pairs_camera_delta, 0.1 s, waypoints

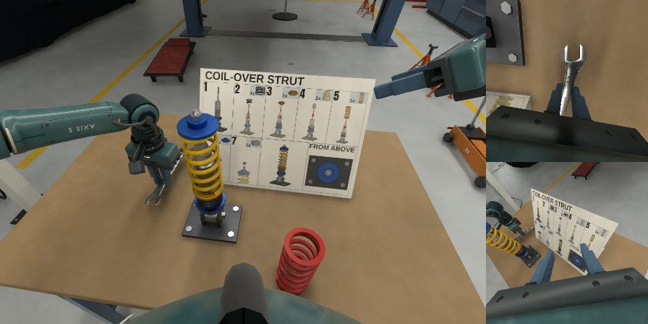R 248 -128 394, -49 3 87, 77 -45 45, 50. L -212 48 628, -1 72 70, -97 -17 17, 18. Base. Head 0 45. Camera 519, 0 -71 -71

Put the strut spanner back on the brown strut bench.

R: position x=+0 y=+0 z=+0 rotation rx=+0.0 ry=-0.2 rz=+0.3 | L: position x=+0 y=+19 z=+18 rotation rx=+0.2 ry=+0.0 rz=+0.0 grip=-18 | head pan=+0.6 tilt=+0.1
